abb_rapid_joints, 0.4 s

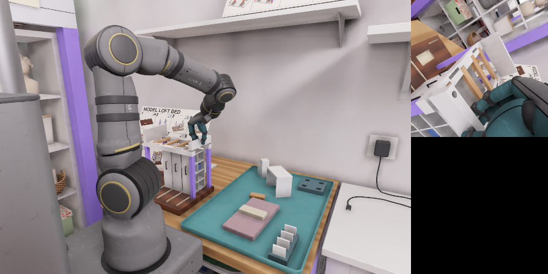R joints 72 -10 60 117 55 70 -122, 415 76 211, 25 4 -97, 8 99 7, 10, tips 12 26 104, 21 47 106, 5 49 105. Torso joints 490. Base. Camera -244 -393 438, 80 54 -26, 56 -83 -2
MoveAbsJ [71.5,-9.5,60.0,116.7,54.9,70.2,-122.1], vmax, fine, tool0;
g_MoveTo 9.8;
Set_thumb [12.5,25.9,104.5];
Set_index [20.8,47.3,105.6];
Set_middle [5.0,49.2,105.0];
Set_torso [490.5];
Set_base [0.0,0.0,0.0];

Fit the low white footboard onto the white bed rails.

MoveAbsJ [71.5,-9.0,60.2,117.3,54.8,69.4,-122.5], vmax, fine, tool0;
g_MoveTo 14.5;
Set_thumb [12.4,23.0,104.6];
Set_index [21.0,49.8,105.9];
Set_middle [5.0,52.4,105.2];
